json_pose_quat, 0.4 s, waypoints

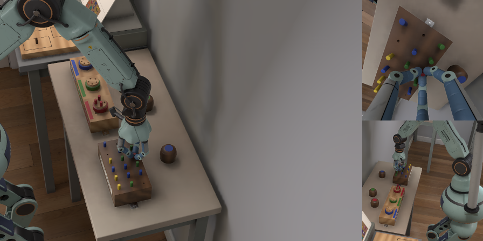R 418 -193 80, 0 0 -100, 100 0 0, 6, tips 0 -10 147, 9 5 147, -10 6 147. Base. Camera 84 -1274 1427, 28 63 -72, 94 -33 7
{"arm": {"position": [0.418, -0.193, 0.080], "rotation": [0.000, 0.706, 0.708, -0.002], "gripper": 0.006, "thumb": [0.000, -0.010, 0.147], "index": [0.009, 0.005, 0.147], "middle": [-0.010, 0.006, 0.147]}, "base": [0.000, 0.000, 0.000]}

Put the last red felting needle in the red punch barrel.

{"arm": {"position": [0.418, -0.193, 0.089], "rotation": [-0.002, 0.708, 0.706, -0.003], "gripper": 0.000, "thumb": [0.000, -0.001, 0.142], "index": [-0.001, -0.001, 0.140], "middle": [0.001, -0.001, 0.140]}}
